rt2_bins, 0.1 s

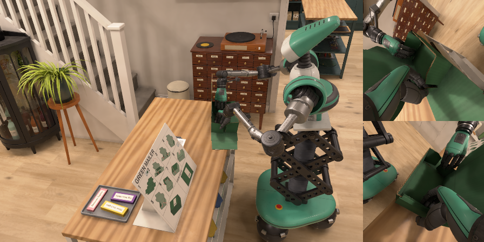R 494 -118 841, 2 -19 -98, -12 98 -19, 34, tips 15 22 125, 21 72 126, 4 70 125, -13 72 121, -27 74 109. L 472 118 851, 38 10 -92, -12 99 6, 0, tips 14 -39 124, 20 -50 124, 6 -52 125, -12 -54 121, -28 -54 109. Base. Camera 248 1603 1884, 25 -80 -55, -96 -26 -6

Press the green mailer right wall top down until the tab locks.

0 128 128 128 128 128 128 168 128 128 128 128 128 128 128 128 128 128 128 128 128 128 128 128 128 128 128 128 128 255 128 128 128 128 128 128 128 128 128 128 128 128 128 128 128 128 128 128
